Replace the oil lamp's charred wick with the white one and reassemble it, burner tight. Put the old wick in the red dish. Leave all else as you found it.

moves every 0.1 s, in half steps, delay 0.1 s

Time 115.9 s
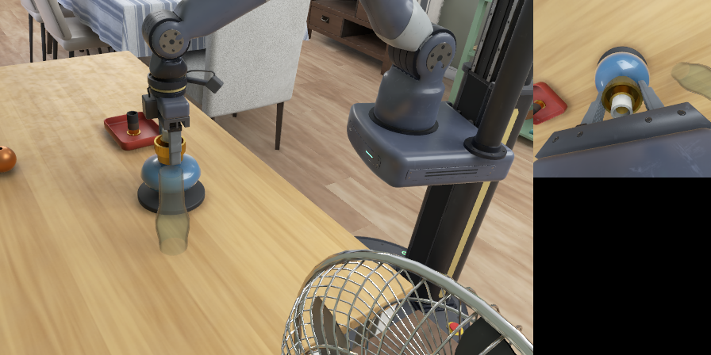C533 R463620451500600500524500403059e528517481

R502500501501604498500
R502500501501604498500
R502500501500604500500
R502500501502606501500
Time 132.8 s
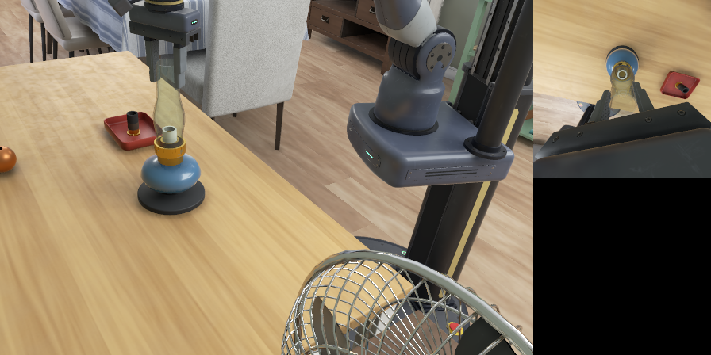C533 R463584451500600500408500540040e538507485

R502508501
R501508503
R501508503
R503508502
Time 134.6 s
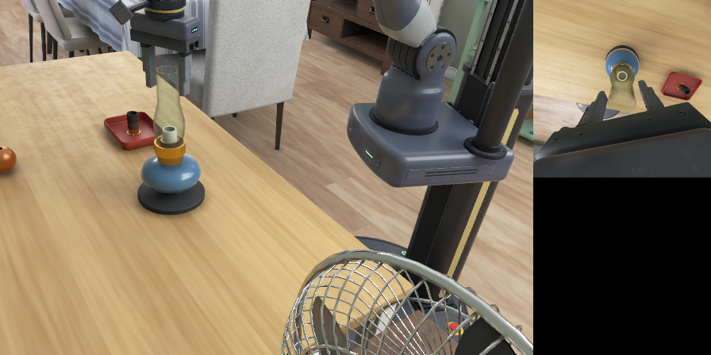C533 R463586451500600500408500540068e537507485

R502446501500500500538
R505428503
R520430510
R540444519
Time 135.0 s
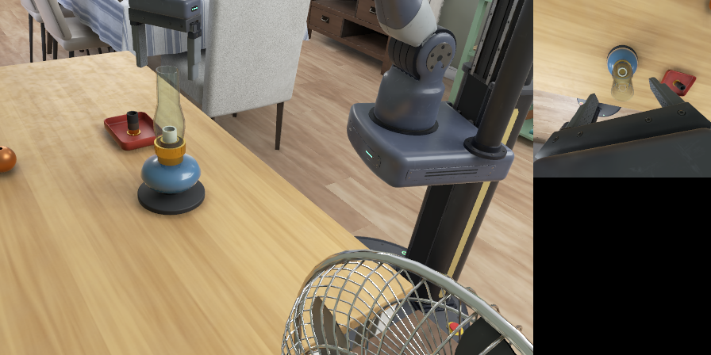C533 R463574451500600500408500540104e540504486

R565460532
R581478540
R587490541
R577500535
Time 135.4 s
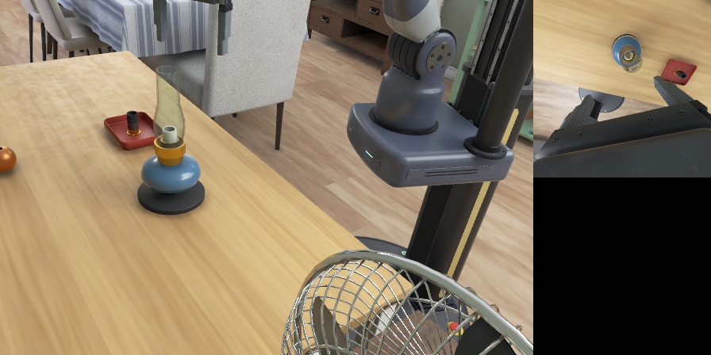C533 R478567458500600500408500540110e556494493

R553502525
R530502516
R514502508
hold
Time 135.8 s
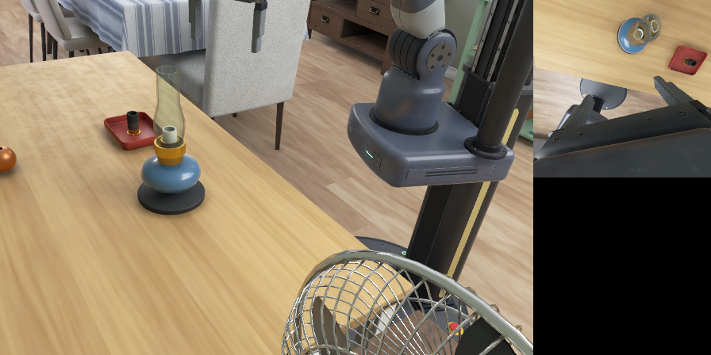C533 R488568462500600500408500540110e563491496

hold
hold
hold
hold
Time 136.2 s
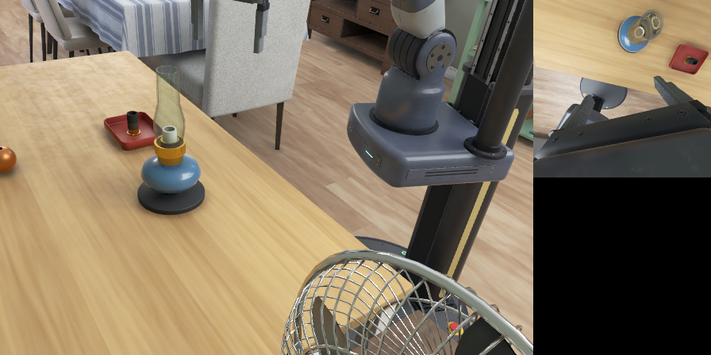C533 R488568462500600500408500540110e563491496

hold
hold
hold
hold
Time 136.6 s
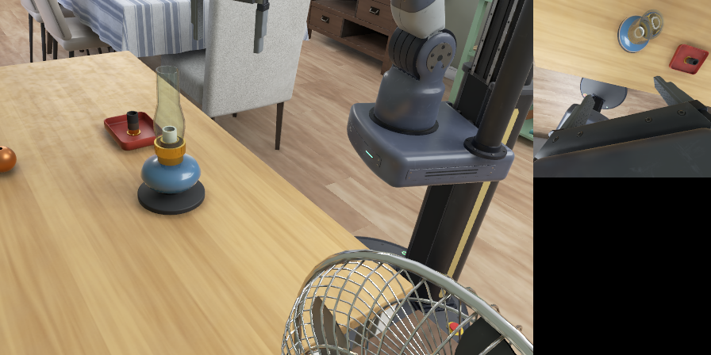C533 R488568462500600500408500540110e563491496

done
